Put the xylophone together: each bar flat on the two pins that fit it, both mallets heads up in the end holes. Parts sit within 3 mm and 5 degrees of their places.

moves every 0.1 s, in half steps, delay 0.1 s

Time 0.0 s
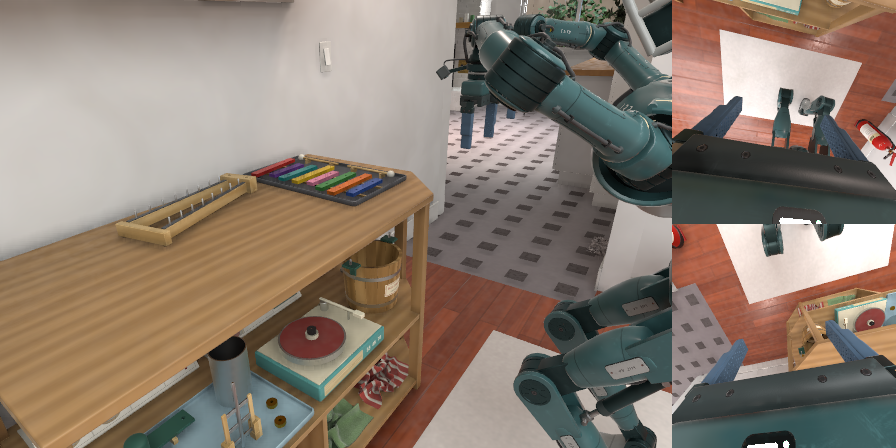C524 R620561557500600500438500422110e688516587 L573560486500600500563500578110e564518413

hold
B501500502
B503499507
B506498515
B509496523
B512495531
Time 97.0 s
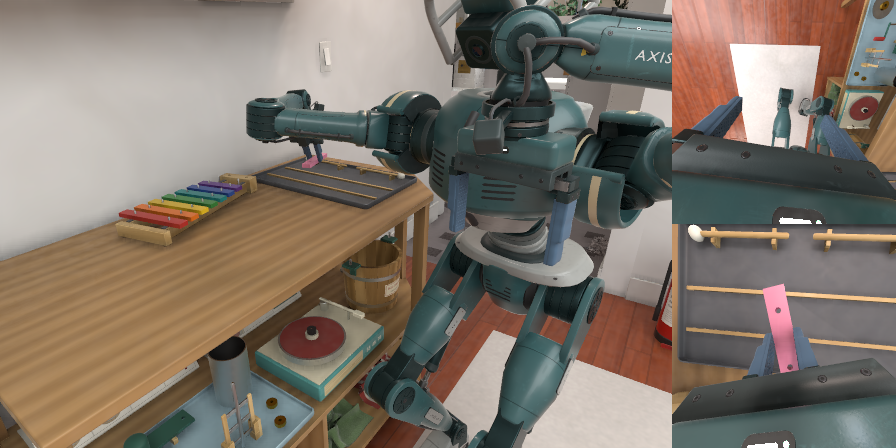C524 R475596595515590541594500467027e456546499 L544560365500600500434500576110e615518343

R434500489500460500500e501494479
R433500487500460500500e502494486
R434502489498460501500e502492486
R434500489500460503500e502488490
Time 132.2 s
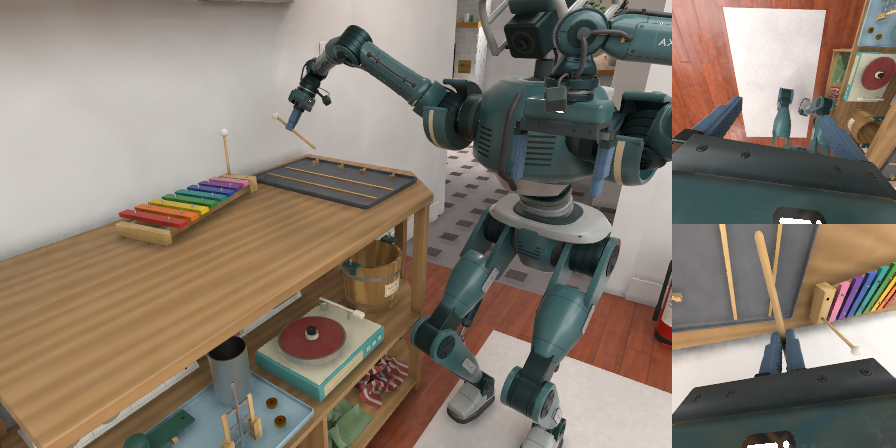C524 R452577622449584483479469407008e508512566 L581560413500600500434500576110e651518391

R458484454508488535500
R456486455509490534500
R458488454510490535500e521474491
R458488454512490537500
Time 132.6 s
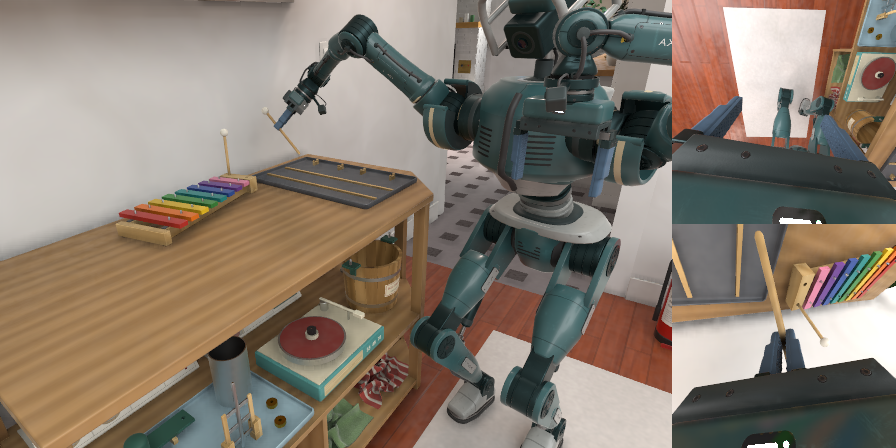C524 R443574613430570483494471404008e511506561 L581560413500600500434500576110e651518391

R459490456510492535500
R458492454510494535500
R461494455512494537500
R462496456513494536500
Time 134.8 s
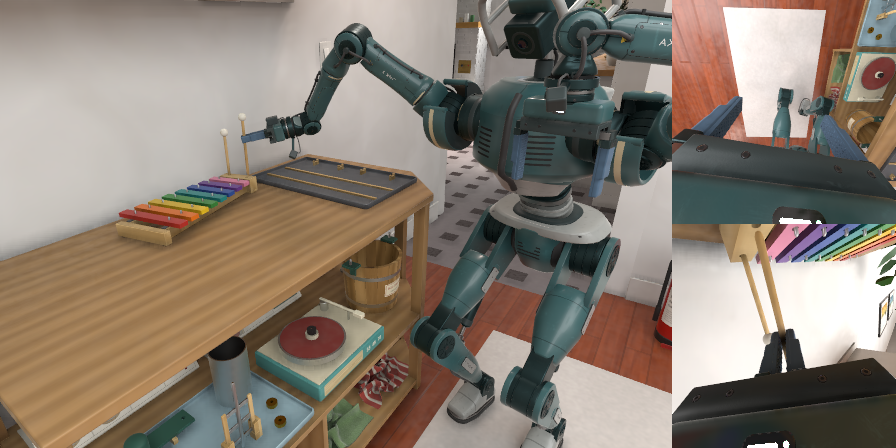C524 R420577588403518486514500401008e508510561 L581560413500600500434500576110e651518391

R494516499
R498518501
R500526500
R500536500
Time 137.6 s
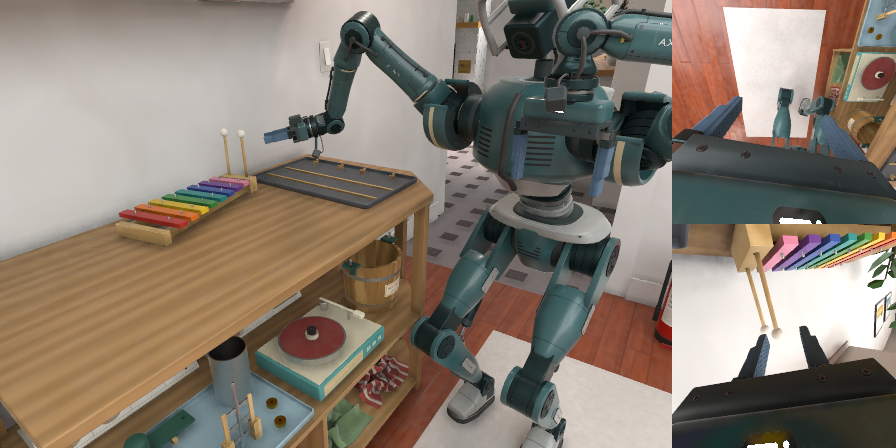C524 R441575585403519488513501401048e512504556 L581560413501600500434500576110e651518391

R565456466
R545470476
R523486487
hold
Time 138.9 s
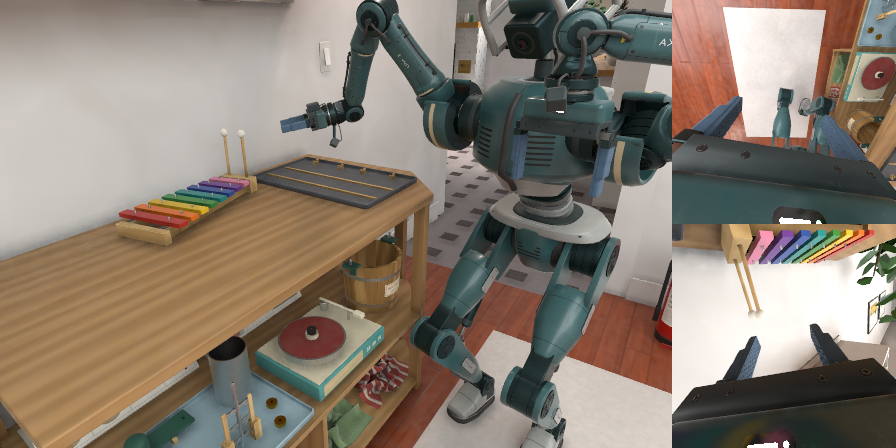C524 R454566578403518487514501401070e523493548 L581560413500600500434500576110e651518391

done
